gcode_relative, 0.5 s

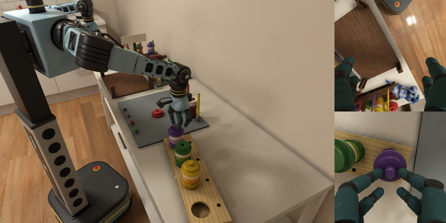R 254 -571 150, 0 0 -100, 38 93 0, 23, tips 19 -19 131, 19 20 131, -19 19 131, -19 -19 131. L 395 233 297, 4 3 -100, -62 78 0, 112, tips 19 66 131, 19 -66 131, -19 -66 131, -19 66 131. Base. Camera -314 -1065 707, 59 59 -55, 68 -73 -5

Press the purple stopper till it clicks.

T1 G91 G1 X0.2 Y0.3 Z10.6 A0.0 B0.0 C0.0 S4.7
T1 M100 (thumb) 0.0 7.8 0.0
T1 M100 (index) 0.0 -7.3 0.0
T1 M100 (middle) 0.0 -4.9 0.0
T1 M100 (ring) 0.0 6.0 0.0
